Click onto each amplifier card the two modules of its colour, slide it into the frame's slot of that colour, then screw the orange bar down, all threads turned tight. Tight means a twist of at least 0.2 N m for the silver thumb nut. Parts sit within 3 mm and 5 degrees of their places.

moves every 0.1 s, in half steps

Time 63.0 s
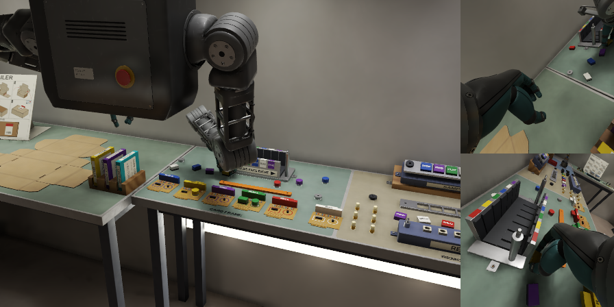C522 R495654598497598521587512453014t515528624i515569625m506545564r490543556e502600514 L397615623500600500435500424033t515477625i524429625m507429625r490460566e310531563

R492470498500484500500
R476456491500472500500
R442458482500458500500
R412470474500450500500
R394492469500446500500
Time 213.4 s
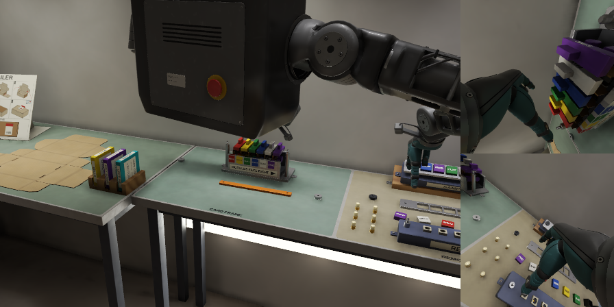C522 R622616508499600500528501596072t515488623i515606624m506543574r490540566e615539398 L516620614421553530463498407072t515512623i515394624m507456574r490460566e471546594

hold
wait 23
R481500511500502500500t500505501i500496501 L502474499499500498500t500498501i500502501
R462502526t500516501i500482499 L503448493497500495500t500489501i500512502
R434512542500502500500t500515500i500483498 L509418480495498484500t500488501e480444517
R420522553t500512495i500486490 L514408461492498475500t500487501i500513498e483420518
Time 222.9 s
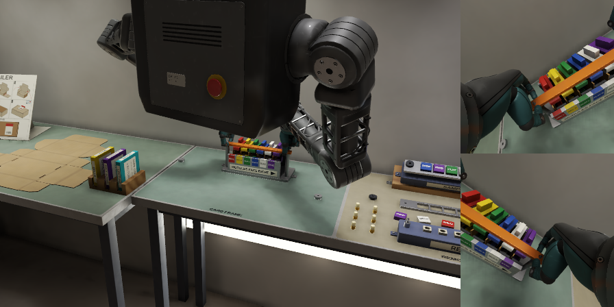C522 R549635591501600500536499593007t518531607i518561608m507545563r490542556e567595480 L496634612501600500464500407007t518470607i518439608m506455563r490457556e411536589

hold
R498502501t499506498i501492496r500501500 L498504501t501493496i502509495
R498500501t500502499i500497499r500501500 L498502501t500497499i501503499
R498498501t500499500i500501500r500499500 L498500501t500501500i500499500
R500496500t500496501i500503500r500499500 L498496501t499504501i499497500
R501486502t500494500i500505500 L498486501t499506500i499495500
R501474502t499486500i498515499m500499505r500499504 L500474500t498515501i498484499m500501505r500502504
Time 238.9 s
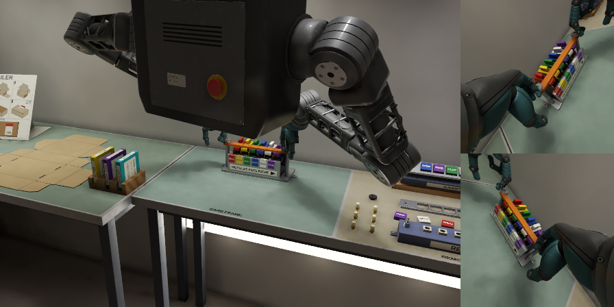C522 R546627578500600501486500599045t515514624i524578626m505570623r490541566e590588473 L484627608501600500422500437044t515486624i523427625m506427624r490460566e391530574

R478504530498498501500m502513503 L512500535i500491500m500493501
R503504536i500501500m502515503 L530498519i500491500
R522502531m501514503 L539498502i501491500
R532500522m500508501 L538500486
R535500511 L533500477i502495500
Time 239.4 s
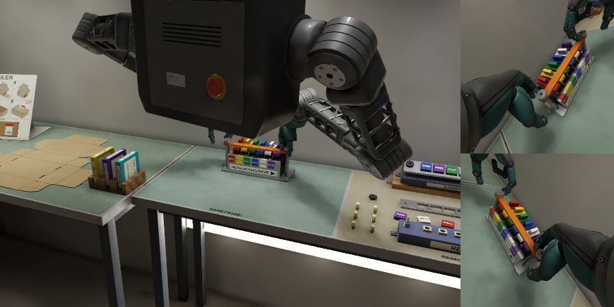C522 R548628585500600500486500599054t515514624i524579626m508587626r490541566e588587478 L490627611500600500423500437053t515486624i523414625m506421625r490460566e395531579

R523500503m499497499 L518502480
Rm499494499 Li502503501
Ri498498500m499494499 L502500496i501504501m501502500
Ri498497500m499496500 Li500506500
Rm499496500 Li500506500
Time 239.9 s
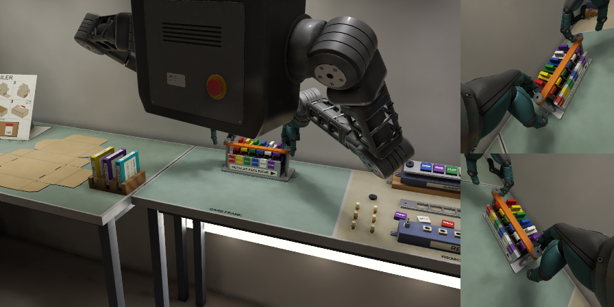C522 R550628585500600500486500599053t515514624i524581626m506582626r490541566e589586478 L491627609500600500423500437053t515486624i525416626m506419625r490460566e397531580

Ri499496499 Li499506500m501502500
R502502496m500496499 Li499507500
Lm501503500
Rm500496499 Li499507499
Ri499496500 Li498508499
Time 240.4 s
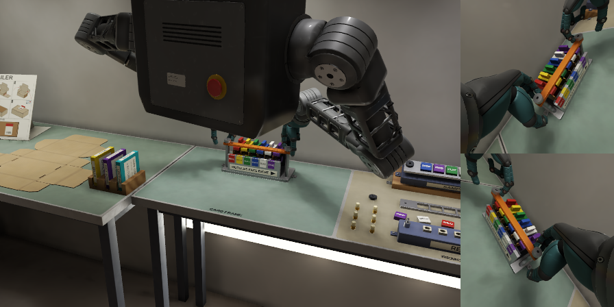C522 R550628585500600500486500599052t515514624i524581625m506580625r490541566e589586478 L492627609500600500422500437052t515486624i525418626m506420625r490460566e397531580

Ri499495500
Li498508499
Rm501496500 L499502494i499509499
R511500495m501496499 L503502486
R523500495i498494499 L508502474
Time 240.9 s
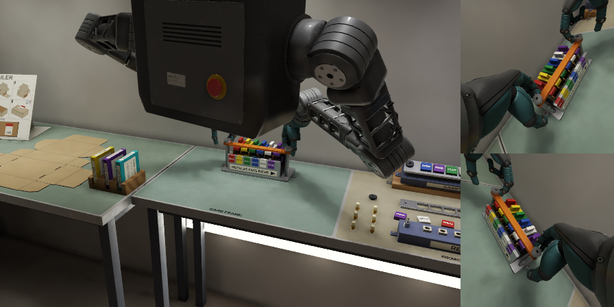C522 R551628586500600500485500599052t515514624i524582626m507579625r490541566e589586478 L492627608500600500422500437051t515486624i524420625m506418626r490460566e397531580

R530500488m500496499 L505502466i499509500m501504500
R530502480m500499500 L498504462i499507500
R516504469i499490500m499502501 L485504467i499500500m500510498
R499504463i500490500 L471504476i500495500m499512498
R478502469 L462504495i501494500m498513497
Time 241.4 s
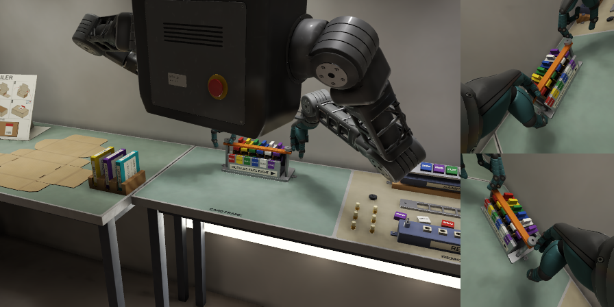C522 R556628580500600500486500599047t515514624i522574625m506578625r490541566e593586473 L491627601501600499422501438049t515486624i523424625m509418626r490460566e395531578

R467500480m500501500 L458504516m497513497
R464500491i501503500 L462502530
R466500495i501506500 L469502533i500499500
R460500496i502508500 L478502530m499498501
R455502504m502504501 L478502537i499497501m500494502
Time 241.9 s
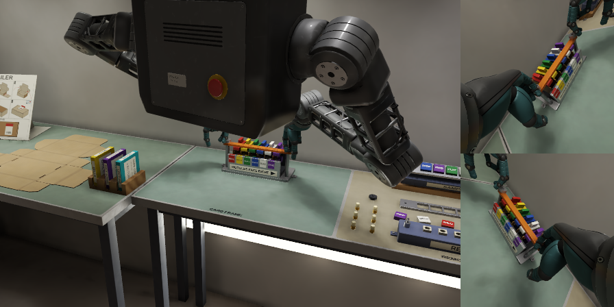C522 R549627577501600500487500599047t515514624i524578625m505572624r490541566e591588472 L484627606501600499422501438044t515486624i524426625m506427624r490460566e391530574

R461502517m502507501 L491500538i499494501m501493502
R477504528m503511502 L511500533i499493501
R501504532m502512502 L528500518
R519502531m501511502 L535500504i500495500m500499500
R528498523 L534498491i501495500e524500523
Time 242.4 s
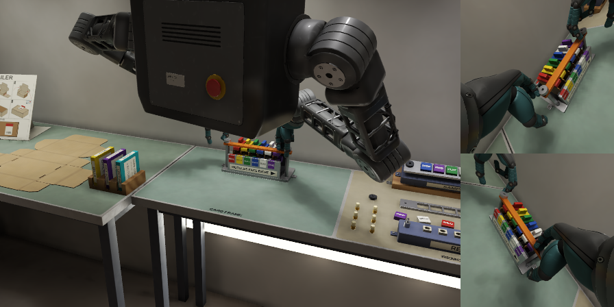C522 R545628584500600500485500599053t515514624i524580625m508584626r490541566e587588477 L487628612500600500423500437049t515486624i521422625m507421625r490460566e394531577

R537498515 L536498478
R538500505m498499500 L532500469i502498500
R532502499m498496500 L523502465i502502500
R528502497i498497500m499494499 L512502469i502504500
R530502491 L508502467
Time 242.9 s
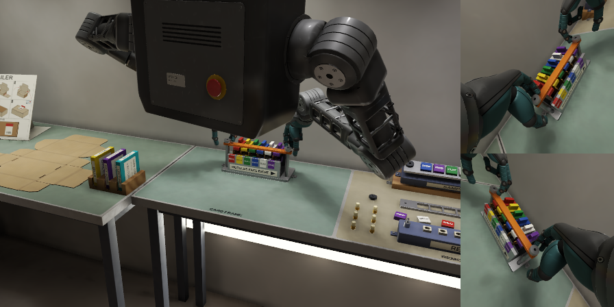C522 R553628585500600500485500599054t515514624i525585625m506581625r490541566e590586477 L493627607500600500423501437055t515486624i524418626m506414626r490460566e397531580

R526502477i497493501 L497504464i500503500m501507499
R515502467i498491500e522498475 L482504467m501510499
R503502458i499490500 L465504470m500512499
R491502454i500492500 L451504478m499513498
R462502465i501499500 L441504510m498514498
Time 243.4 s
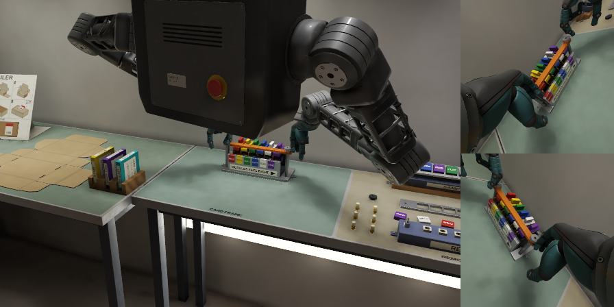C522 R555628576500600500486500599049t515514624i522575626m506580625r490541566e594587471 L487628600500600500422500437048t515486624i524420626m507424625r490460566e393531576

R435502481i501503500 L447500547m499501500
R428498513i501504500 L474500569m500496501
R446500542 L508500568m500495501
R483500553 L537498541m500497500
R517500543 L547498511
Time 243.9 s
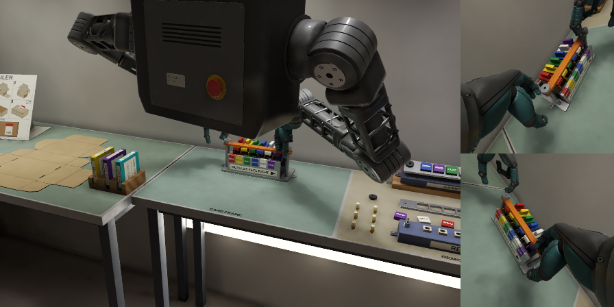C522 R544628583500600500486500599050t515514624i524579626m507579625r490541566e587588477 L486627613501600500422500437050t515486624i524420626m506421625r490460566e393530576

R535500523 L540500480m500499500
R540502508 L529502471
R543500502 L520500471
R539502495 Li502503500
R531502493m499497500 Li501506499
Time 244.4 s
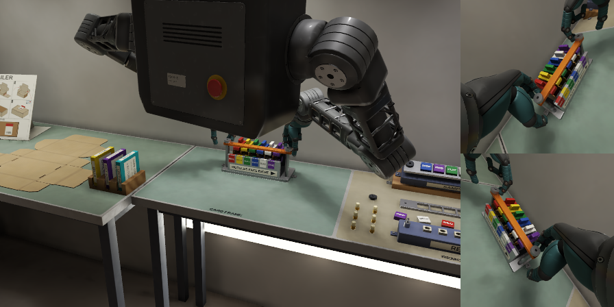C522 R552628585500600500485500599053t515514624i525585626m506580625r490541566e590586478 L491627609501600500423500437052t515486624i524417626m506420625r490460566e396531579

R527502491i499495500 Li501506499
R524502478i498493499 Li500507499
R515502467i498491499 Li500508500
R504502457i499490499m500501500 Li499508500m500501500
R492502453i500490500
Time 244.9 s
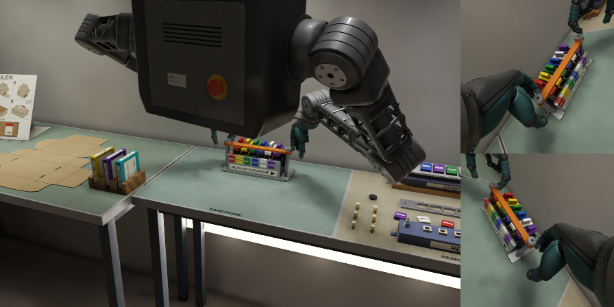C522 R556628579500600500486500599050t515514624i523578625m506579625r490541566e593587473 L492627609501600500422501437051t515486624i524418625m506420625r490460566e396531579

R463502459i501494500 Li499508499
R434502477i501501500
R426500510i501504500 Li499509499
R444500539
R479502550m501503501 Li499509499
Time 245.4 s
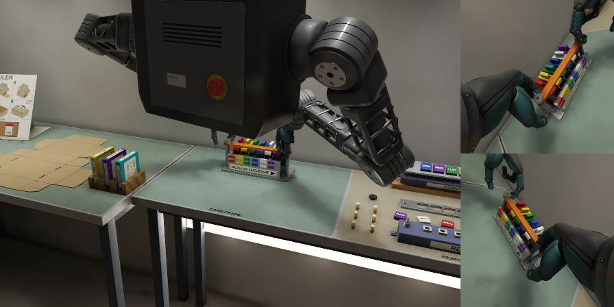C522 R543628580500600500486500599049t515514624i524578625m506577625r490541566e588589474 L492627609501600500422501437051t515486624i524418625m506420625r490460566e397531579

R515502544i500501500m501505501 Li499510499
R533502524
R541500510500500500500 Li499511499
R540502501e521488496
R537502499 Li499512499
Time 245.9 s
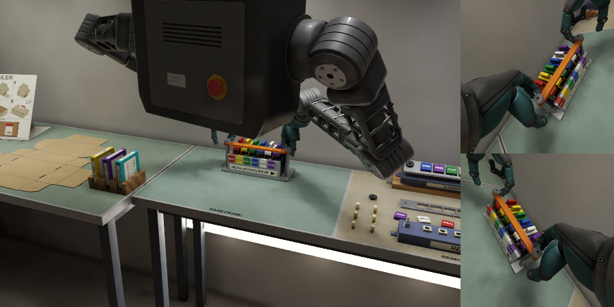C522 R550628585500600500485500599053t515514624i525582625m507582626r490541566e589587478 L492627609501600500422501437051t515486624i524419625m506420625r490460566e397531580

R532502495m499496499
R528502488m499498500 Li499512499m501501499
R523502476i498494500 Li499512499
R513502468i498491500 Li499512499
R504504457i499490500 Li499512499m500501500
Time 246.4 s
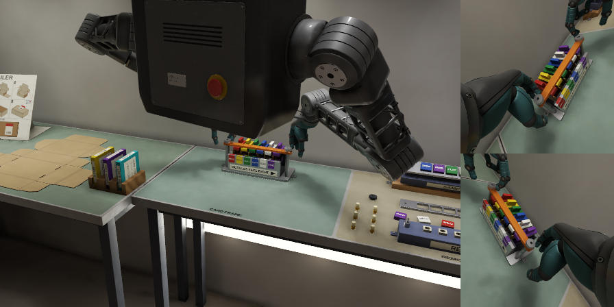C522 R556628582500600500486500599052t515514624i522583625m506579625r490541566e593586474 L492627609501600500422501437050t515486624i524421626m507421625r490460566e397531580

R491504451i500489500 L493504493
R463502459i501495500
R434500480i501502500
R426500510i501504500 Lm500501500
R442502540
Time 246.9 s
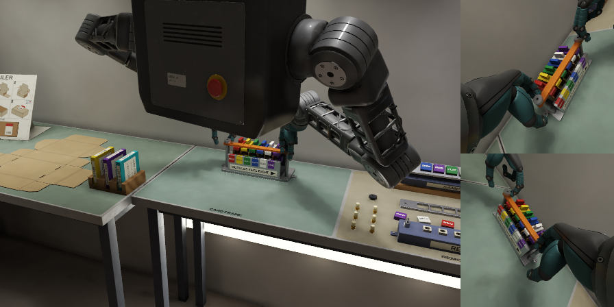C522 R545628577500600500486500599048t515514624i524578625m506576625r490541566e590589471 L492627609501600500422501437050t515486624i524421626m507420625r490460566e397531580

R481502549i500502500m501503500 Li498510498
R515502544m501505501
R533500524 Lm500502500
R540500511
R532500502m498499500
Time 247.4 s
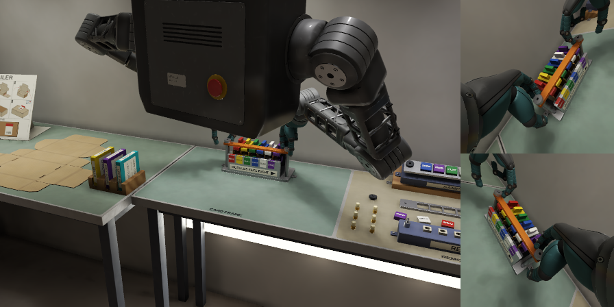C522 R549628585500600500485500599053t515514624i524580625m507583626r490541566e588587478 L492627609501600500422501437050t515486624i524421625m506421625r490460566e397531580

Rm498497499
hold
Ri499498500m499496499 Lm500502500
Ri499497500m500496499
R501502502502498499500t500505500i499499500m500499500 L495504499500496500500t500495500i499504500m500501500
R498504515505490501500i499500500m501500500 L506504506502488496500i500501500
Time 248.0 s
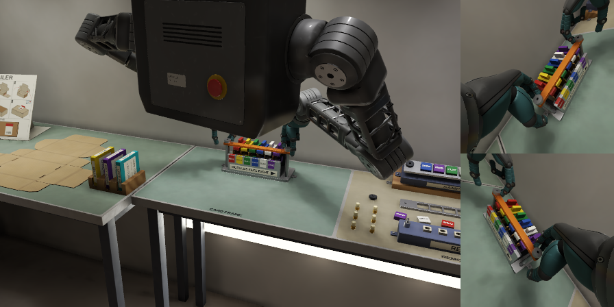C522 R550628585500600500485500599052t515515624i524581625m506582625r490541566e589587478 L492627609501600500423501437049t515485624i524421625m506421625r490460566e397532580

R497504525511472503500 L515504512506470494500t500495500i500501500m500500499
R495502526509446504500t500504500 L517502516507444493500t500496500i500499500m500499500e534510526
R500500519507428503500t500500499i500499500m500499500 L515500512506424494500i500502500m500502500e548518532
R501498509503420501500t500505499i500497500m500496499r500500499 L509498506505414497500t500499500m500502500e560524536
R498500504501420502500t501512498i500495500m500492499r500500497 L501500502502410499500t500499500i500505500m500505500e564530536
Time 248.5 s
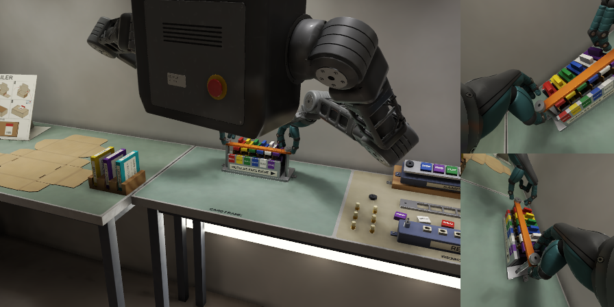C522 R549629590497600505443494582044t515520624i523578625m506580625r490541566e593580484 L495628612503600506462507408041t515479624i524423625m506422625r490460566e405535586

R496500500501418502500t501517497i500492499m500491498 L499500498500410500500i500505500m500505500
R500500500501416502500t501515497i500491499m500492499r500500497 L500500500498410501500m500505500e580528535
R497498502501410502500t500514497i500492499m500494499r500500497 L499500498498412501500t500494499i500502500m500502500r500500499
R495496503500422500500m500495499 L498498504501424502500t499500500m500501500r501500500
R493496504500452500500t498507499i500498500m500498501r500500497 L497500502499456503500t500501500r500500501
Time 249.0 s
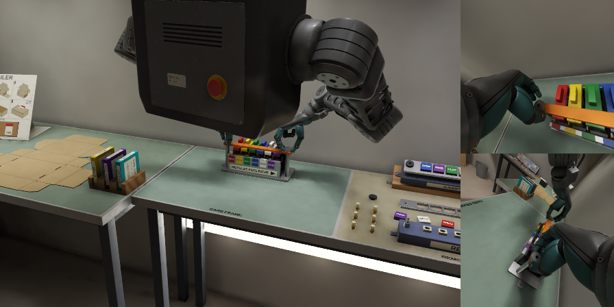C522 R550629590493600501403493524021t519531623i523567624m506568623r490541561e586570499 L495628612499600507534507406033t515476624i524428625m506428625r490460566e423542593

Rt496501500i500503501m500503502 Lr500500501
Rt496494501i501506501m500506502r500501498
Rt496492501i501503501m500502501r500500506
Rt497492500i500502500m500501500 L500500500500500500500
Rt498494500i500501500r500499506
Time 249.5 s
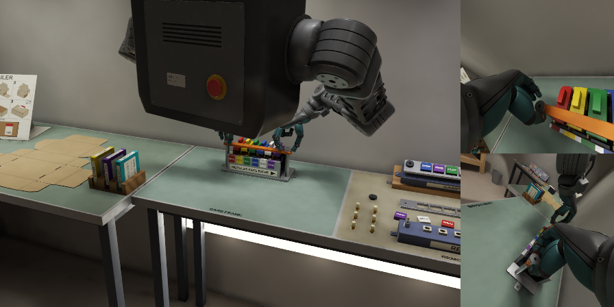C522 R549628590493600501402493517033t515523624i524571625m506571625r490541563e584569502 L495628612497600506540507409035t515478624i524428625m506428625r490460567e425543594

Rt499498500
Rt500501500
R500500500 Lt500496500i500505500m500505500
L502498499500502500500
L503498498500504500500t500496500i500505500m500505500
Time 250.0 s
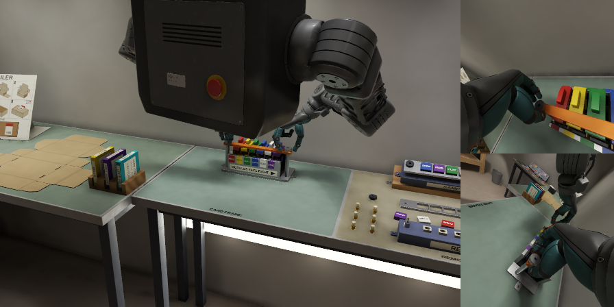C522 R549628590493600501402493517035t515521624i524572625m506572625r490540566e584569502 L495628612497600506540507408027t515475624i524432625m506432625r490460567e425543594

Lt500496500i500505500m500505500
L500500500i500505500m500505500
L500500500t500501500i500505500m500505500
Rt500502500i500498500m500498500 Li500501500m500499500
R500500500500502500500t500505500i500495500m500496500 Lt500506500i500490500m500490500
R501500497500506500500 L500498500i500487499m500488500
